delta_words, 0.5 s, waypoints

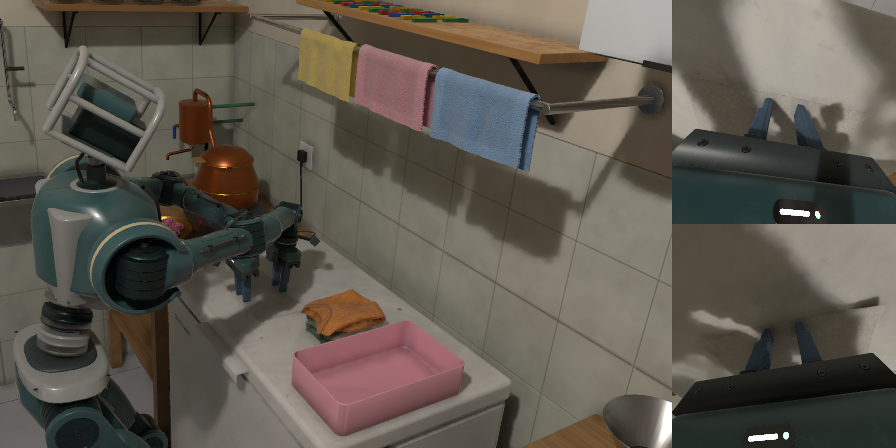R -88 908 1698, -7 100 -5, 54 0 -84, 32. L -180 910 1637, 6 100 4, -53 0 85, 32. Base. Camera 927, 3 39 92, 100 -8 0

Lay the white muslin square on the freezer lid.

R down 8 L down 5 tipaway 0
